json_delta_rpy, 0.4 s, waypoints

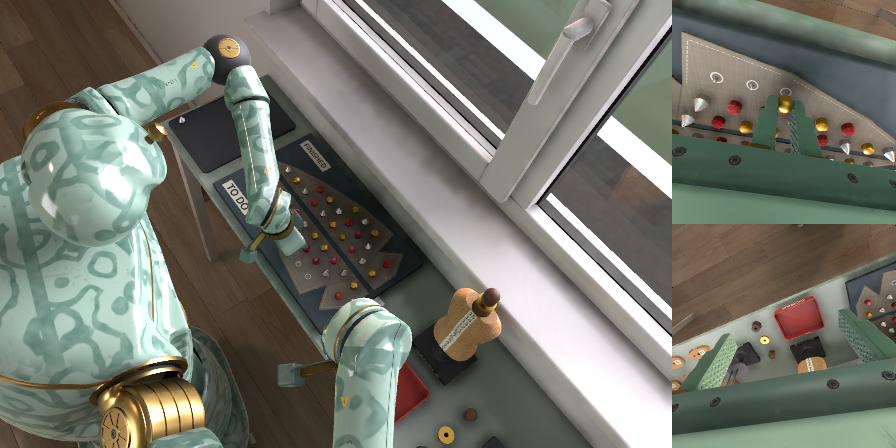R 342 -298 1094, 0 0 -100, 0 100 0, 110. L 411 66 826, 23 5 -97, -18 98 1, 14. Base. Camera 202 -416 1847, 27 42 -87, 90 -44 7

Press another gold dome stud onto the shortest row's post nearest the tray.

{"right": {"position": {"x": 0.0, "y": 0.2, "z": -0.1}}, "left": {"position": {"x": -0.2, "y": 0.6, "z": -10.3}, "rotation": {"roll": 0.0, "pitch": 0.1, "yaw": 0.0}, "grip": 0.00}}
